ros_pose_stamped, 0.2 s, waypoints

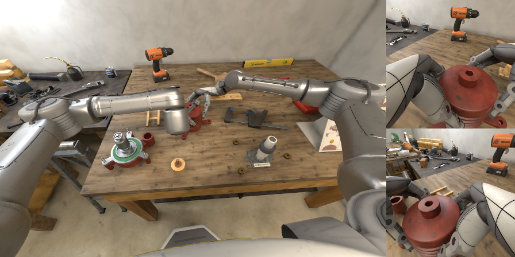R 648 -91 114, -37 48 -80, 79 61 1, 82, tips 10 -3 134, 23 99 136, 5 92 135, -11 90 131. L 610 -46 111, 37 -48 -80, -80 -61 0, 83, tips 10 1 135, 23 -102 137, 5 -95 135, -11 -100 131. Base. Camera 138 -13 579, 65 -9 -76, -14 -99 0
right_pose: {position: {x: 0.6483, y: -0.0907, z: 0.1143}, orientation: {x: -0.416, y: -0.851, z: -0.143, w: 0.285}}
right_gripper: {position: 0.0818}
right_thumb: {thumb_x: 0.0099, thumb_y: -0.0025, thumb_z: 0.1336}
right_index: {index_x: 0.0228, index_y: 0.0987, index_z: 0.1360}
right_middle: {middle_x: 0.0051, middle_y: 0.0922, middle_z: 0.1351}
right_ring: {ring_x: -0.0115, ring_y: 0.0901, ring_z: 0.1310}
left_pose: {position: {x: 0.6103, y: -0.0458, z: 0.1110}, orientation: {x: 0.850, y: -0.421, z: 0.285, w: 0.139}}
left_gripper: {position: 0.0832}
left_thumb: {thumb_x: 0.0101, thumb_y: 0.0006, thumb_z: 0.1351}
left_index: {index_x: 0.0228, index_y: -0.1025, index_z: 0.1375}
left_middle: {middle_x: 0.0052, middle_y: -0.0952, middle_z: 0.1351}
left_ring: {ring_x: -0.0114, ring_y: -0.0997, ring_z: 0.1311}
base: {forward: 0.0000, left: 0.0000, turn_left: 0.000}

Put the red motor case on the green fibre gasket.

right_pose: {position: {x: 0.6356, y: -0.0693, z: 0.1464}, orientation: {x: -0.426, y: -0.844, z: -0.150, w: 0.290}}
right_gripper: {position: 0.0668}
right_thumb: {thumb_x: 0.0129, thumb_y: 0.0571, thumb_z: 0.1225}
right_index: {index_x: 0.0223, index_y: 0.0592, index_z: 0.1303}
right_middle: {middle_x: 0.0064, middle_y: 0.0675, middle_z: 0.1291}
right_ring: {ring_x: -0.0115, ring_y: 0.0899, ring_z: 0.1310}
left_pose: {position: {x: 0.6109, y: -0.0358, z: 0.1452}, orientation: {x: 0.844, y: -0.428, z: 0.289, w: 0.144}}
left_gripper: {position: 0.0685}
left_thumb: {thumb_x: 0.0161, thumb_y: -0.0697, thumb_z: 0.1181}
left_index: {index_x: 0.0222, index_y: -0.0666, index_z: 0.1375}
left_middle: {middle_x: 0.0061, middle_y: -0.0765, middle_z: 0.1321}
left_ring: {ring_x: -0.0114, ring_y: -0.0995, ring_z: 0.1311}
base: {forward: 0.0001, left: 0.0002, turn_left: 0.000}
